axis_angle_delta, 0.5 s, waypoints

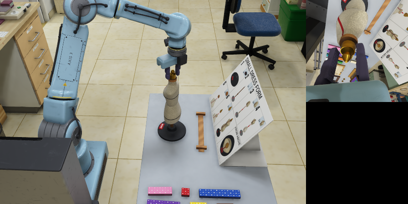R 343 -382 322, 0 1 -100, 59 -81 -1, 34. Base. Camera -571 -374 971, 75 7 -66, 7 -100 -3

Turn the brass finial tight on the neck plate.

position: 0.6 1.7 0.0; rotation: 0.00 0.00 1.00 66.2
base: -0.1 0.0 0.0
